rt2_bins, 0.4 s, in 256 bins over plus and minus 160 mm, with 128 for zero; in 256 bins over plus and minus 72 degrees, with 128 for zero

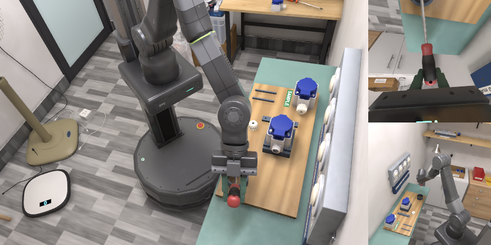R 695 -114 982, 44 -38 -81, 65 76 0, 32. Base. Camera 1000 -321 1750, -60 23 -77, 52 84 -15

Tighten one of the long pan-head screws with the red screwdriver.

0 119 136 115 127 128 128 255 128 128 128
